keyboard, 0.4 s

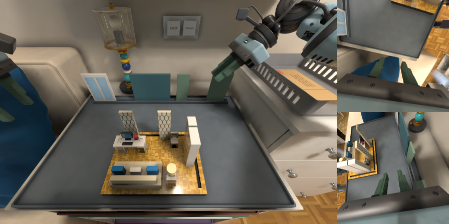R 160 196 368, -64 77 0, -1 0 100, 26. L -358 195 208, 0 100 1, 0 1 -100, 45. Base. Head 0 45. Camera 392, 0 71 71, 100 0 0

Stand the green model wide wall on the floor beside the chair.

R> d57 f13 w58
